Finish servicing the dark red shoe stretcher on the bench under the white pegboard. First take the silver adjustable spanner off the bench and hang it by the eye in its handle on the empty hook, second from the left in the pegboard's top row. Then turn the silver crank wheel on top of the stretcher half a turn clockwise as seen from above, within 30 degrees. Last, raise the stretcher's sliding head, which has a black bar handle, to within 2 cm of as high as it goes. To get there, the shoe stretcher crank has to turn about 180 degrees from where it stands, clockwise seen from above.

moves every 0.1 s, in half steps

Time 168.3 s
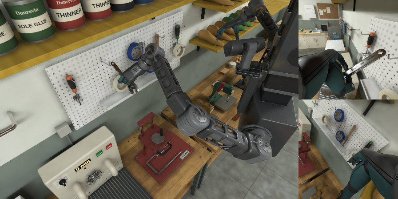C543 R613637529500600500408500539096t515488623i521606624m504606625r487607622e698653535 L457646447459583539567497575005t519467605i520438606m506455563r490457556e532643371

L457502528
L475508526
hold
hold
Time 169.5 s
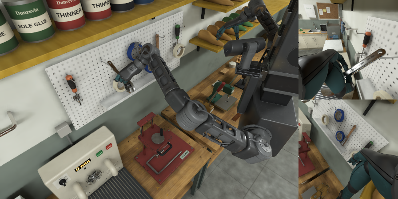C543 R613637529500600500408500539096t515488623i521606624m504606625r487607622e698653535 L453649452458582539566498575005t519467605i520438606m506455563r490457556e533645379

hold
L499500502
hold
hold
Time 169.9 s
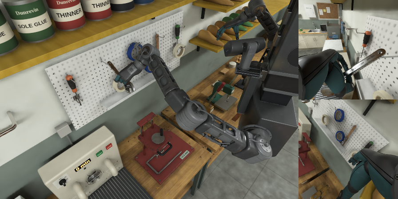C543 R613637529500600500408500539096t515488623i521606624m504606625r487607622e698653535 L453650452458582539566498575005t519467605i520438606m506455563r490457556e532645380

L493512502505504506500
L484522505510508513500
L480530507514510518500
L482524511517508520500
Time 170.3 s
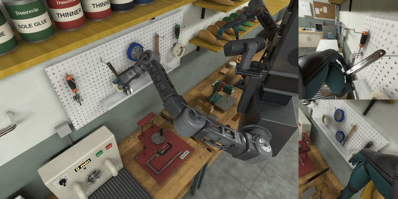C543 R613638529500600500408500539096t515488623i521606624m504606625r487607622e698653535 L450653454454576546569499572005t519467605i520438606m506455563r490457556e530648374

L484524515520504520500
L481524518522502521500e489518474
L483522520522500521500
L481520518522500521500
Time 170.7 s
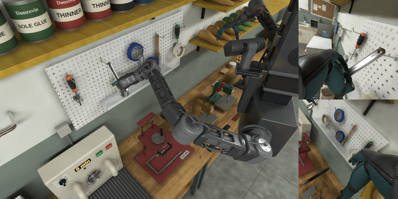C543 R613638529500600500408500539096t515488623i521606624m504606625r487607622e698653535 L446658458444559557571499571005t519467605i520438606m506455563r490457556e527652368

L480518523523500520500
L478514523523502520500
L478510523520502520500
L478508523520500520500
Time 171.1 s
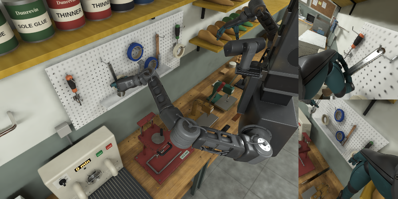C543 R613638529500600500408500539096t515488623i521606624m504606625r487607622e698653535 L441661462437542565572498570005t519467605i520438606m506455563r490457556e525657367

L478506526522500521500
L475506526522500521500
L475502524522500521500
L476500525522500521500e491538526
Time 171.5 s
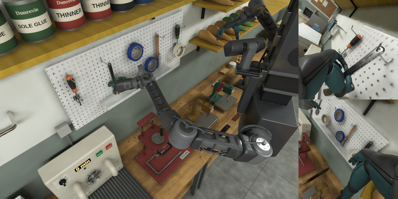C543 R613637529500600500408500539096t515488623i521606624m504606625r487607622e698653535 L436662468432522570572498570005t518467605i520438606m506455563r490457556e524663370

L476500525522500521500e492548524
L478502523521500518500e494550525
L485502514513500512500e496534519
L494500508e499514512
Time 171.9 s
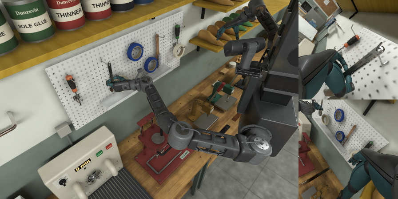C543 R613637529500600500408500539096t515488623i521606624m504606625r487607622e698653535 L433662472431506572572498569005t519467605i520438606m506455563r490457556e522672375

Le500502503
hold
hold
L497502500497500498500
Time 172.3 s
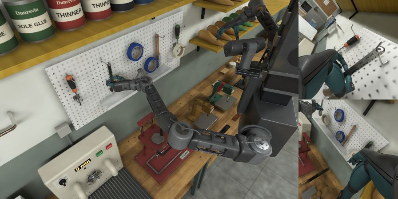C543 R613638529500600500408500539096t515488623i521606624m504606625r487607622e698653535 L433662472431506572572498569005t519467605i520438606m506455563r490457556e522672376

L496508502495502496500t502486494i501514491
Lt501495498i500505498
Lt500501500i501499500
L500500500t500503501i502497500
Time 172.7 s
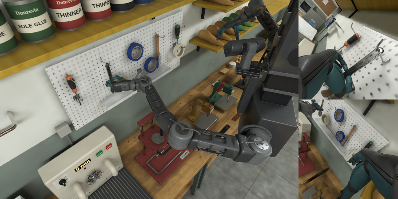C543 R613638529500600500408500539096t515488623i521606624m504606625r487607622e698653535 L432663472432508572573498569007t519468606i519437607m506455563r490457556e522672376

Lt500505501i501496500
Lt499509501i499492501m500501505r500502504
Lt498508501i497493501m500501506r500501505
Lt498504499i497496500m500500507r500501505
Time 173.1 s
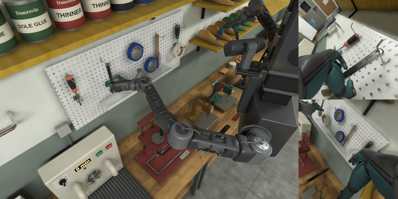C543 R613638529500600500408500539096t515488623i521606624m504606625r487607622e698653535 L432663472432509572573498569020t517478607i518428607m506456568r490458560e522672376

L502502497t498504499i498496500m500500506r500501506e497512498
L514502485t498505500i499494500m500500505e493516482
L526502472t499505500r500501504e491526461
L537500460m500500502e490536450
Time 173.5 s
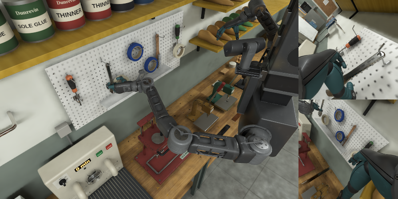C543 R613638529500600500408500539096t515488623i521606624m504606625r487607622e698653535 L435663469431509572572498569028t516482607i516423607m506456573r490460565e521675372

L541500458e492544447
L538498459e495542454
L532500464e498536459
L520500477e498522479
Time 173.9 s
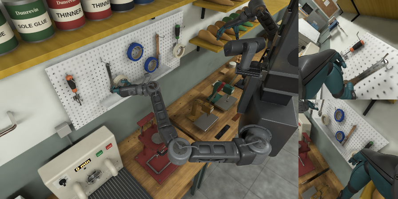C543 R613638529500600500408500539096t515488623i521606624m504606625r487607622e698653535 L443663461432509572573498569029t516483607i516422607m506456574r490460566e520683362

L509500492
hold
hold
hold
Lt513494503i499492504m500500505r500500501
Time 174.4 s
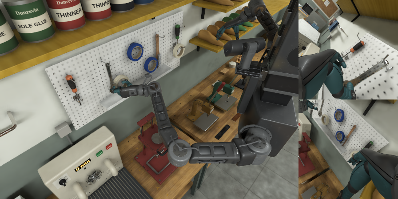C543 R613637529500600500408500539096t515488623i521606624m504606625r487607622e698653535 L443663460431509572572498569029t516483607i516422607m506456574r490460566e520684361

Lt538476502i501473508m498489532r500501516
Lt550455491i505450499m497446550r497475547
Lt538440475i507451489m498403527r493423546
Lt508439467i508469487m500405492r493403515
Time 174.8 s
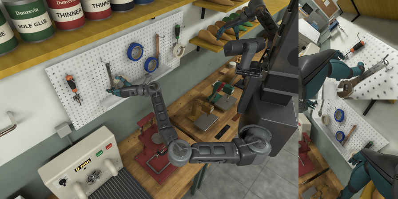C543 R613637529500600500408500539096t515488623i521606624m504606625r487607622e698653535 L443663460432509572573498569038t569441600i520372609m503402627r487432616e520684361

Lt489456474i506487491r496428486
Lt486478486i504494494m501487489r499469482
Lt491494498i501505503m501502501r500490491
Lt499501502i499528512m500523513r501506503
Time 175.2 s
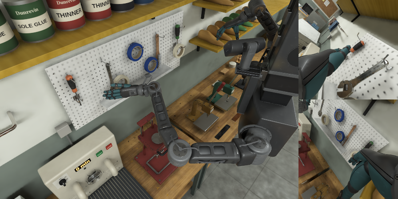C543 R613637529500600500408500539096t515488623i521606624m504606625r487607622e698653535 L443663460432509572573498569027t559398574i526360601m504351607r483359602e520684361

Lt503504504i498549510m500545513r502531513
Lt505506504i498546500m500555502r503551508
Li499530492m500540492r503548497
Lr502528494
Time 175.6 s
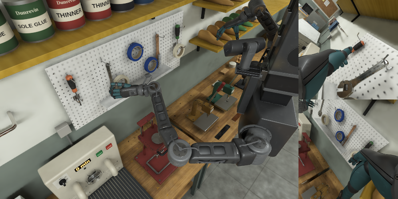C543 R613637529500600500408500539096t515488623i521606624m504606625r487607622e698653535 L443663460432509572573498569000t563403579i523416607m504410614r486410611e520684361

hold
Lr500504498
L503502500i499513493m501515492r501516490
L520510500498504499500e501518488
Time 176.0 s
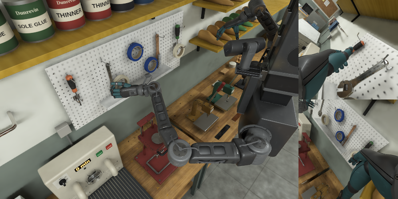C543 R613637529500600500408500539096t515488623i521606624m504606625r487607622e698653535 L443663460432509572573498569000t564404579i523421604m504416611r487422606e520684361

L543522499498512499500i499512492m500514492r501512491e502542477
L570536497501518498500i500505497m500505496r500504496e506570465
L586544494501522498500i500502498m500503498r500502498e511582461
L598548496501526498500t498499500i500503498m500503497r500503498e516576452
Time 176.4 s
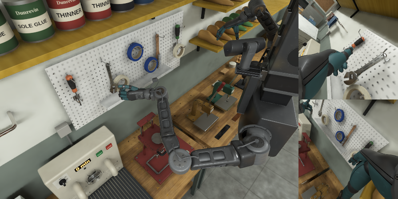C543 R613638529500600500408500539096t515488623i521606624m504606625r487607622e698653535 L456670460440510579579498561000t564404579i523435596m505433601r488437596e522696355

L598546496501526498500t497498500i500503497m500504497r500503497e519568454
L598548496501526498500t495497499i500504497m500504496r500503497e521558451
L597550497500526497500t495498499i500503497m500504496r500503497e520540453
L597550497500528497500i500502497r500503497e525544456
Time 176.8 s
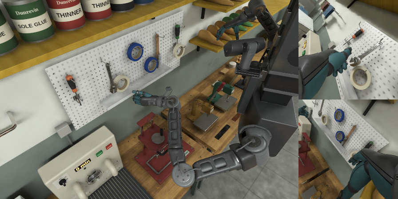C543 R613637529500600500408500539096t515488623i521606624m504606625r487607622e698653535 L477679460455510589589496546000t559402579i522439592m505438596r488441592e526707345

L597552497501528496500t505503501i500500499m500501499r500502498e528550459
L594558498502528497500
L590560497501528498500
L581570498500530497500e539546454
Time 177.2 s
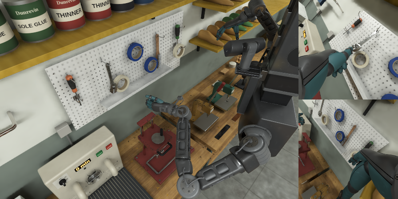C543 R613637529500600500408500539096t515488623i521606624m504606625r487607622e698653535 L496691460473510596596494528000t563404580i522439591m505439595r488443590e531716337

L576578499500530497500t501500500
L561590498501530496500e551550451
L547596497502530497500e555544453
L528606499501530498500e552538457
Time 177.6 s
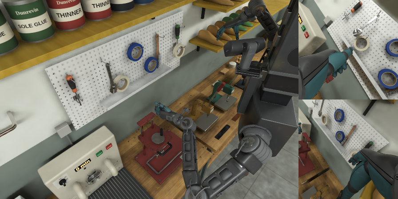C543 R613637529500600500408500539096t515488623i521606624m504606625r487607622e698653535 L510708460493510599599492507000t564404580i522439591m505439595r488443590e541726328

L514610501501528498500e551536465
L503612500500526497500e544530475
L497608500500526497500e532522484
L496592499500522497500e517514490
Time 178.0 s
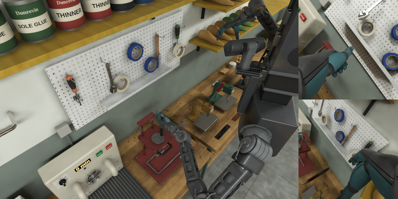C543 R613637529500600500408500539096t515488623i521606624m504606625r487607622e698653535 L512730460512510599599491489000t564404580i522439591m505439595r488443590e550732322

L497568500501516498500e510510497
L500538500
hold
hold
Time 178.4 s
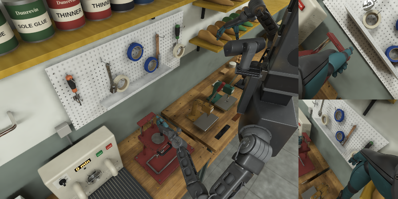C543 R613637529500600500408500539096t515488623i521606624m504606625r487607622e698653535 L512740460519509598598490481000t564404580i522439591m505439595r488443590e552734322

hold
hold
L500520500i500501499m500501499r500501499
L500540500t499500500i500501498m500501498r500501498
L500556500t497499500i500502498m500502498r500502498
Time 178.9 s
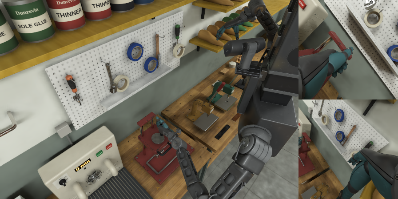C543 R613638529500600500408500539096t515488623i521606624m504606625r487607622e698653535 L512743460519510598598490482000t564404580i522440590m505440594r488444589e553736322

L500554500t496498499i500502497m500502497r500502497
L500554500t495497499m500502497
L506550499500502500500t495497499i500502497m500502497r500502497
L512532491500512500500t495498499m500502497
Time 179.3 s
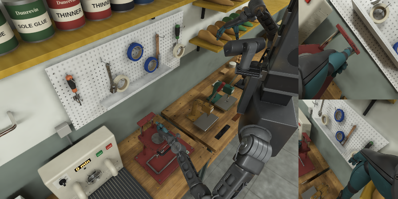C543 R613637529500600500408500539096t515488623i521606624m504606625r487607622e698653535 L512754459520510598598491481000t558401579i522442587m505442590r488445586e559742324

L519514482501522498500i500501498
L523504472500528497500i500501499
L522502467500528497500t499500500i500501499m500501499
L517500463500530497500t499500500r500501499
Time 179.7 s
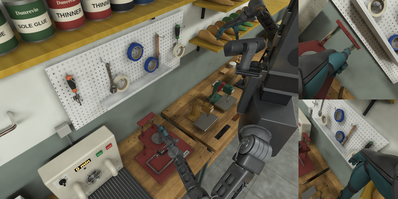C543 R613637529500600500408500539096t515488623i521606624m504606625r487607622e698653535 L515755454536510593593491465000t555400578i523444585m505444588r487445585e554734319

L513500462501530498500
L507502460501530498500
L501502458500530497500t501500500e478460489
L494502458498532499500e478464496
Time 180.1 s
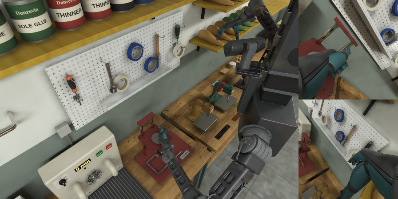C543 R613637529500600500408500539096t515488623i521606624m504606625r487607622e698653535 L517755448553509584585492448000t554400578i523444584m505444588r487445585e548724316

L487502460498532499500t502501500e476470505
L479502462498534499500t503501501r501500500e472476514
L471500466498536499500e471486526
L463498470497538500500t503501501e466490539
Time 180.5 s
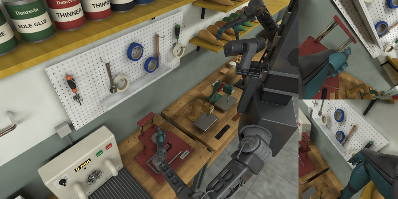C543 R613638529500600500408500539096t515488623i521606624m504606625r487607622e698653535 L515756439574509567568491427000t558401579i522445584m505444588r488445586e543721319

L458498479497538500500e461492556
L455498487499540502500i500500499r500500499
L457498498500540500500
L460498507500530500500
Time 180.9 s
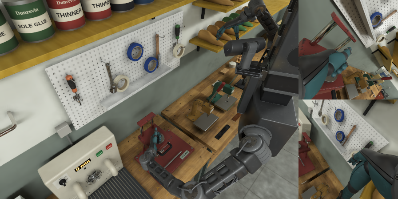C543 R613638529500600500408500539096t515488623i521606624m504606625r487607622e698653535 L508756435589510545546490412000t559402579i522445584m505444588r488446585e535720332

L465498517500520500500
L479498512499510502500
Lt501501500
hold
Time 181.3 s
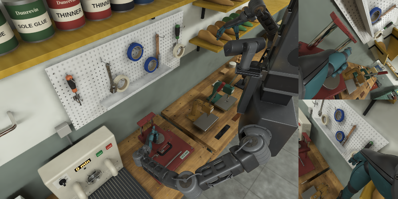C543 R613637529500600500408500539096t515488623i521606624m504606625r487607622e698653535 L505756437593510537538490408000t560402579i522445584m505444588r488446586e532720342

hold
hold
L500492497500490500500t501500500i500500501m500500501r500500499
L506484495500480500500t502501500i500497505m500497505r500498503
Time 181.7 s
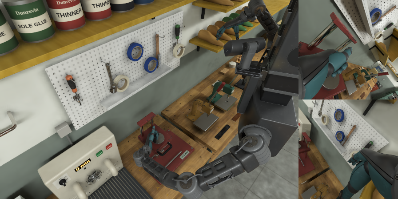C543 R613637529500600500408500539096t515488623i521606624m504606625r487607622e698653535 L505755437591510540541490409000t561403579i522445585m505444589r488445586e532720340

L506470495500472500500t503501501i500493509m501492510r500495506
L503456502502470501500t503501501i500492509m500490510r500494508
L501444508502468501500m500493507r499495506
L500438510500466500500
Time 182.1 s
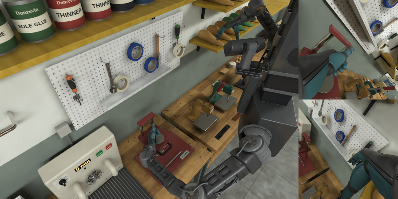C543 R613637529500600500408500539096t515488623i521606624m504606625r487607622e698653535 L505746439581510558559491420000t564404580i522436595m505434600r488439594e536717327

L502438507499464502500
L508442499501464506500e521456438
L528460476499470514500e530448430
L542478457498478523500e541450425
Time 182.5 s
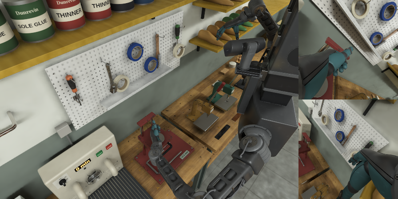C543 R613637529500600500408500539096t515488623i521606624m504606625r487607622e698653535 L508736437565515575576495435000t564404580i523436595m505434600r487438595e541708314

L550492450496484525500e549464431
L544496458498490523500e545476446
L526498475499494514500
hold
